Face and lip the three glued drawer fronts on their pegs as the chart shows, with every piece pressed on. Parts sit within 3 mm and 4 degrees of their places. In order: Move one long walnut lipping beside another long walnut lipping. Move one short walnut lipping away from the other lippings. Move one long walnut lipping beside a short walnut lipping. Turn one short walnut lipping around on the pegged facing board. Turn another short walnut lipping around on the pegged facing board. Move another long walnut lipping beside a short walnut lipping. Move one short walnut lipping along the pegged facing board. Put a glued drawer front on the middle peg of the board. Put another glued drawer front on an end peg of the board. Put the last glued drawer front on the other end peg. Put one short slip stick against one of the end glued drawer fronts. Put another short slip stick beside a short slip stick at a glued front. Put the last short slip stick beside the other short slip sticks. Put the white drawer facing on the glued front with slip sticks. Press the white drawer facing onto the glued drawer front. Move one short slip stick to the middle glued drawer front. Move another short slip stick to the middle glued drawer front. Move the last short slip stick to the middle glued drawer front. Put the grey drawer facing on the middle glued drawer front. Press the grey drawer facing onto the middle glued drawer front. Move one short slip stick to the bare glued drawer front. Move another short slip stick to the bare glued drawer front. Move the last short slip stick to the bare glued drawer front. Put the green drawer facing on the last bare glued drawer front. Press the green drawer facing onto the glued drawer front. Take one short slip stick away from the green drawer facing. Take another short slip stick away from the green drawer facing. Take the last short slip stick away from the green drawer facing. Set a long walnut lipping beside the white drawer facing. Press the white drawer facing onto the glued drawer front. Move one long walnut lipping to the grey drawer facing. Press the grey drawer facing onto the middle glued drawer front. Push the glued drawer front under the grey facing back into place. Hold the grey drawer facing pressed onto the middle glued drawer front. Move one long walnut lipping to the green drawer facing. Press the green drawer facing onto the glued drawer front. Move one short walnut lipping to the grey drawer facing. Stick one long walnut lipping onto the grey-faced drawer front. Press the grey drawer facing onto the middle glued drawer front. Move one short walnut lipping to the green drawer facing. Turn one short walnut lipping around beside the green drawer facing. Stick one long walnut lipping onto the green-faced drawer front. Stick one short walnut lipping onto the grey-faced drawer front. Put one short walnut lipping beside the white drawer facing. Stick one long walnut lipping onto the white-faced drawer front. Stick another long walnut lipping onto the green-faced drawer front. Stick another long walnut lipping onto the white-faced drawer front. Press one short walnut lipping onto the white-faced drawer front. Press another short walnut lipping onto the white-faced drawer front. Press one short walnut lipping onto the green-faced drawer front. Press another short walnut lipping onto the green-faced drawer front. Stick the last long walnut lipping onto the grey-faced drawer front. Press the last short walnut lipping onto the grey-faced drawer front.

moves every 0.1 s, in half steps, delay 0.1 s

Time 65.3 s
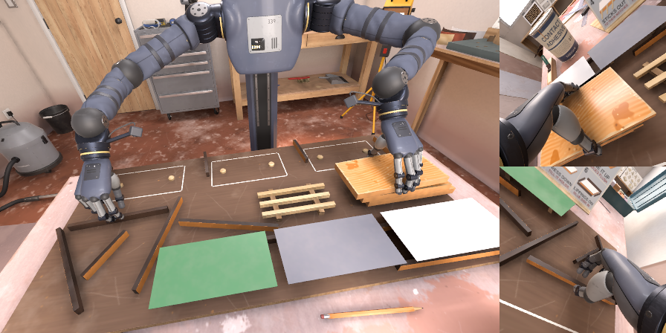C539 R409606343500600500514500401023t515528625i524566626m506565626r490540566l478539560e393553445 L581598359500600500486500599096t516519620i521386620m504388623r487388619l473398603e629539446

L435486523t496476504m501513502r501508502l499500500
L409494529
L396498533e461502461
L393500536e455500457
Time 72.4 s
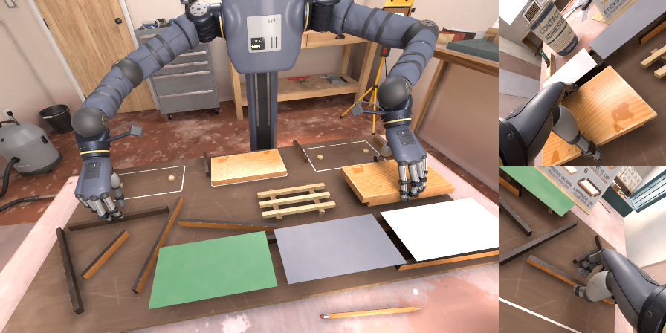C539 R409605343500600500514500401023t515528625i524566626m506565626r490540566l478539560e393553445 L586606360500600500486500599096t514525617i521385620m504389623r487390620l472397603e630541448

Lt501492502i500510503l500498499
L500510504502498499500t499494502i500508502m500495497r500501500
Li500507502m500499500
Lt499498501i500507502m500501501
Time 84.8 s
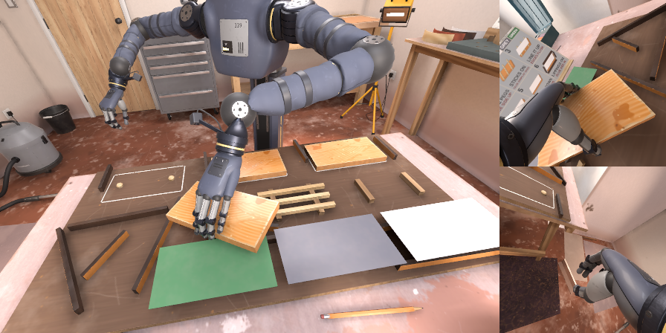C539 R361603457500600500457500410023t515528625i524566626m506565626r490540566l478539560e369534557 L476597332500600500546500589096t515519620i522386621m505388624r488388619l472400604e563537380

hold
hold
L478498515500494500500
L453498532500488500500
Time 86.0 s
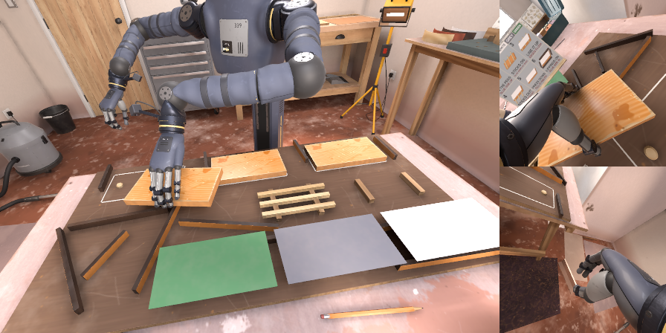C539 R361603457500600500457500409023t515528625i524566626m506565626r490540566l478539560e369534556 L440598357500600500514500599096t515519620i522386621m504388624r487388619l472400605e528542378

L410518562500478500500e387516537
L412522561500476500500t497478504i499525507r501510503l500499499e388516548
L414526560498478501500e392516557
L419528557498480501500e400516564
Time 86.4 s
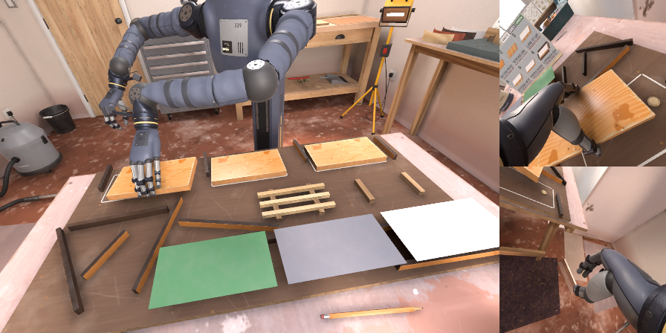C539 R361603457500600500457500409023t515528625i524566626m506565626r490540566l478539560e369534556 L420603370500600500496500600096t515519620i521386621m504388624r487388619l472401605e503546386

L439528543500484500500e425512556
L462528527500490500500e451508542
L484520512e477504520
L495508504498498501500
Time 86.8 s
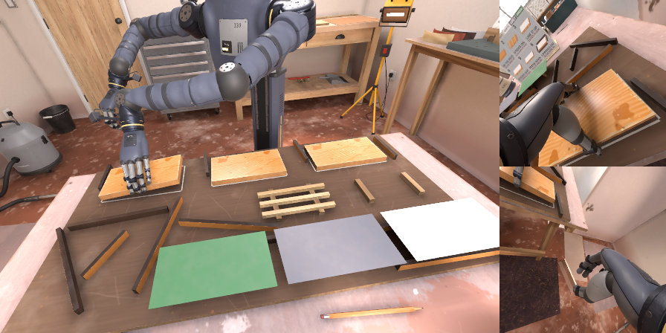C539 R361603457500600500457500409023t515528625i524566626m506565626r490540566l478539560e369534557 L408609379500600500486500599096t516519620i521386621m504388624r487388619l473402605e485549398

hold
hold
hold
L500500500500502504500
L503502501497502508500t495479504r501511503l499496498
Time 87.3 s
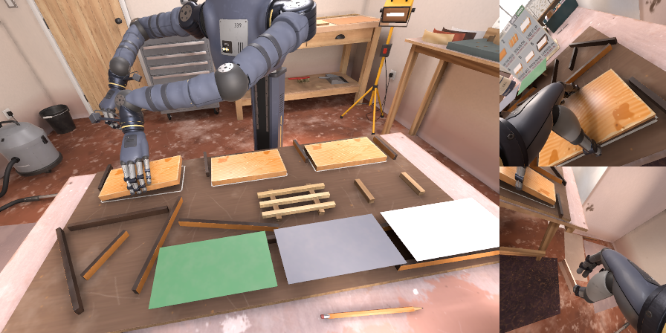C539 R361603457500600500458500409023t515528625i524566626m506565626r490540566l478539560e369534556 L408609379500600499485501599096t516519620i521386621m504388624r487388619l473402605e484550399

L503504501495502509500
L502504504497502508500
L501508502499502507500
L500514500i499524507l500499500
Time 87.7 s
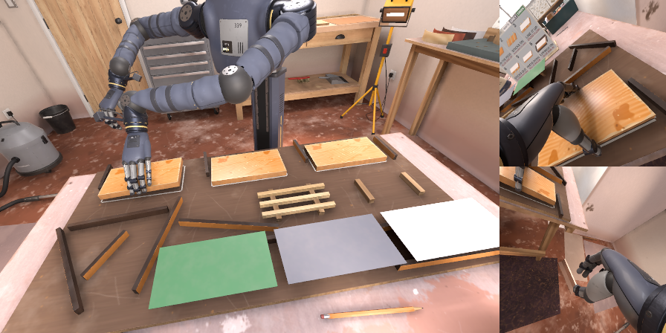C539 R361603457500600500458500409023t515528625i524566626m506565626r490540566l478539560e369534557 L408610379494600497487502599096t515519620i521387621m504389624r488389619l472399604e487551397

L500516500
L501512502
L501510502
hold
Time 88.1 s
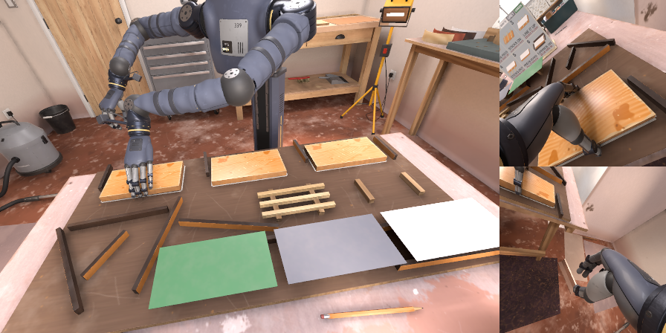C539 R361603457500600500457500409023t515528625i524566626m506565626r490540566l478539560e369534557 L408613379492600497487502599096t515519620i521387621m504389624r487389619l472398604e488553397

L501504502500500500500
hold
hold
R500492500 Lt498490503i500512504m500506501r500505502
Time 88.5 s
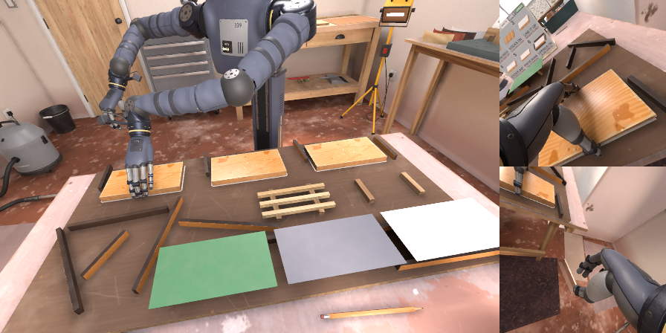C539 R361603457500600500458500409023t515528625i524566626m506565626r490540566l478539560e369534556 L408613379492600496487503599096t515519620i521387621m505389624r488389619l472398604e488553398

R500484500 L500502500t499500500i500501500m500501500r500500501
R500488500 Lt500501499i500499499m500498499r500498499l500498499
L500498500t500502498i500498498m500497498r500498498l500497498
L500484500t500503498i500497498m500497498r500497498l500496497
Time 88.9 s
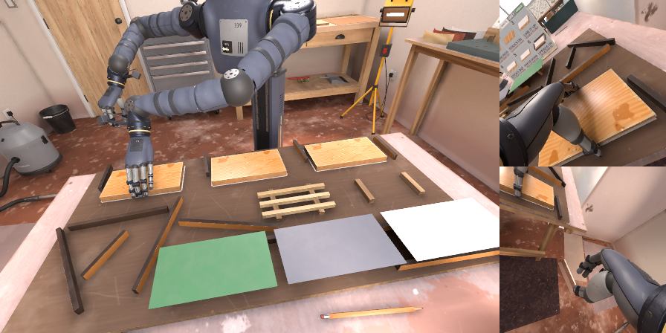C539 R361601457500600500458500409023t515528625i524566626m506565626r490540566l478539560e369533557 L408613379492600497487502599096t516521619i521385620m504387623r487387619l472397603e488553398

L500468500t499505496i500493494m500494495r500497497l500490493
L502458499t500508495i500491494m500491493r500493494l499485488
L502454499t501505496i500494495r500493495e500468487
L502458499t500503497i500498498r500493495
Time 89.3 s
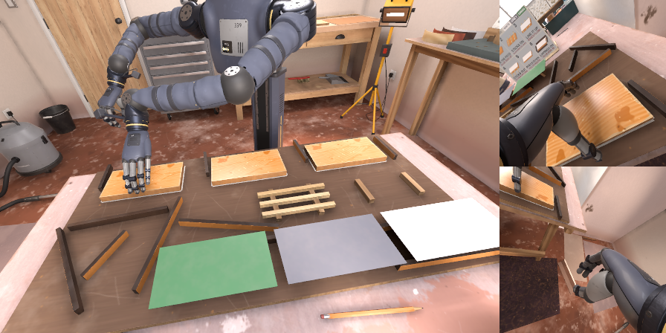C539 R361601457500600500458500409023t515528625i524566626m506565626r490540566l478539560e369533557 L408607379492600497487502599096t515526615i521379615m504381618r487383616l472389598e488551396

L500466500t499500499l499495495
L500482500t499500500l499497497
Li500501501l499497497
Ll499497497
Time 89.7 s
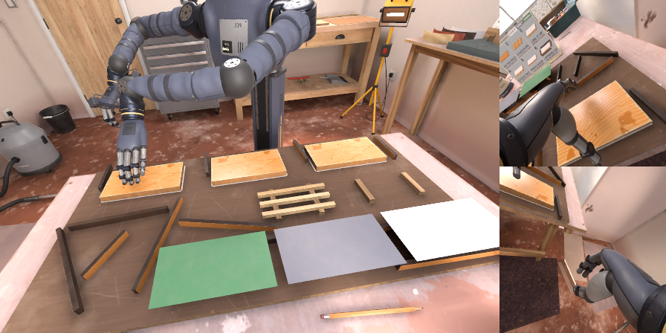C539 R361601457500600500457500409023t515528625i524566626m506565626r490540566l478539560e369533557 L408599379492600497487502599096t514529613i521377613m504377615r487377611l472384593e488546394

Lm500501500
B501500501
B505500510
R502502499 B513500527
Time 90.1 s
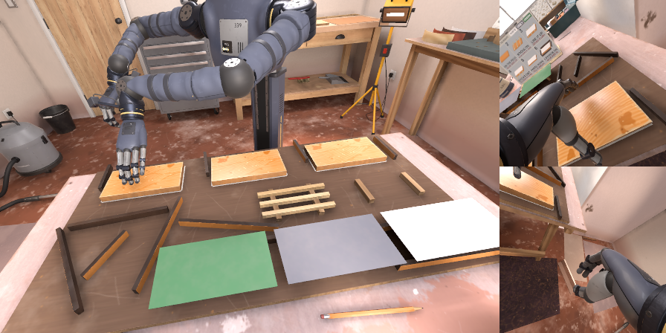C539 R361601456500600500458500409023t515528625i524566626m506565626r490540566l478539560e369533557 L408599379492600497487502599096t515529613i521378614m504377615r487376611l472383592e488546394

L502504495 B522501546
R501504493 B529502563
R502504490 L505506491 B532502572
B532503570
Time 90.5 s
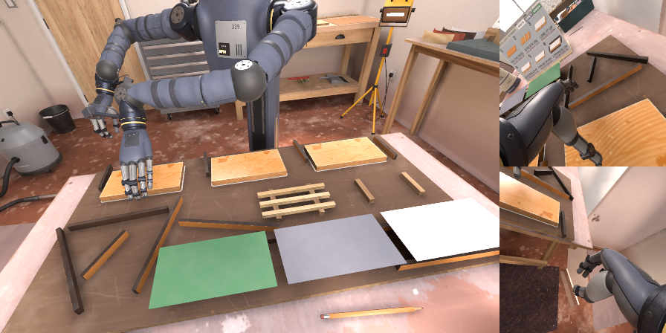C539 R363601431500600500469500405023t515528625i524566626m506565626r490540566l478539560e360533536 L419599360493600496475502597096t515529613i521378614m504377615r487376611l472383592e496546387

B528503563
B521502546
R500500504 L497500504 B512502525
L496498506 B504502512
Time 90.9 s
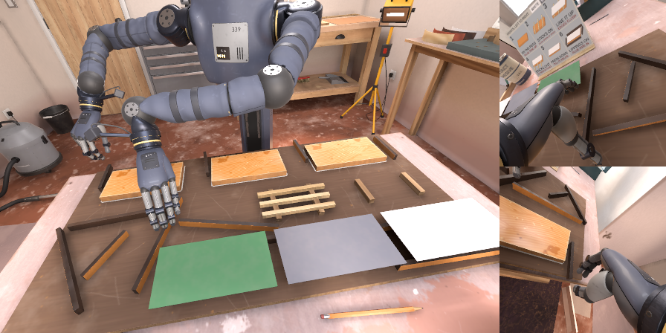C539 R372601399500600501485500401023t515528625i524566626m506565626r490540566l478539560e350533498 L439600338493600495459501591096t515529613i521378614m504377615r487376611l472383592e512546377

R497500508 L495498507 B500501511
R499500507 B500501522
R502502499 L504502498 B500501536
R504502494 L508504494 B500501548
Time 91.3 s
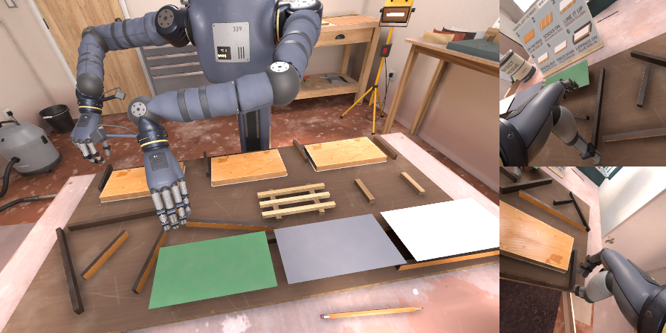C539 R377601392500600500492500400023t515528625i524566626m506565626r490540566l478539560e350533489 L448599336494600494453502588096t515529613i521378614m504377615r487376611l472383592e518546379

B500502557
R503500501 B500501565
R503502501 B500502571
B500502575
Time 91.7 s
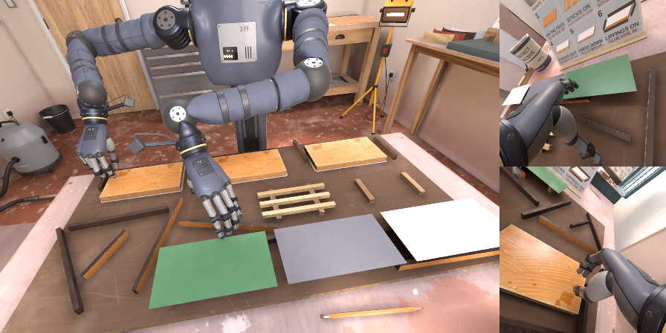C539 R394600375500600500508500400023t515528625i524566626m506565626r490540566l478539560e350533469 L474599331495600493439502579096t515529613i521378614m504377615r487376611l472383592e533546383

L502504499 B500502575
B500502574
B500502571
B500502565
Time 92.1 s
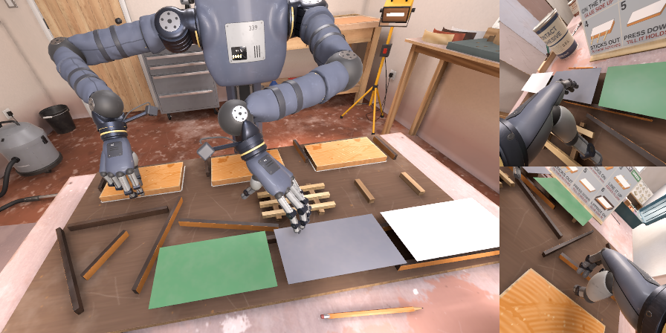C539 R425601354500600500533500406023t515528625i524566626m506565626r490540566l478539560e360533431 L513599332496600492421502561096t515529613i521378614m504377615r487376611l472383592e560546399

B500502556
B499502547
B499502536
L498500501 B500502524
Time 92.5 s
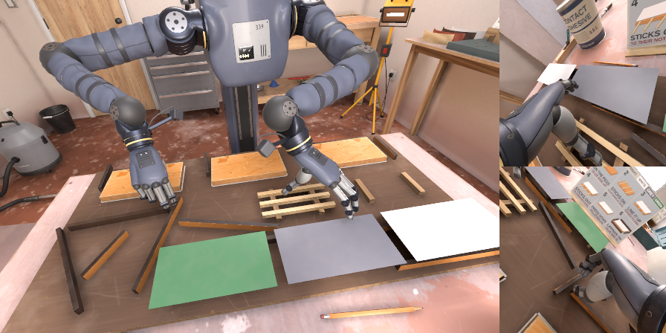C539 R444601346500600500546500411023t515528625i524566626m506565626r490540566l478539560e368533415 L534600336497600492414502550096t515529613i521378614m504377615r487376611l472383592e570546408

R496502502 B500502511
L495502498
hold
R498502501
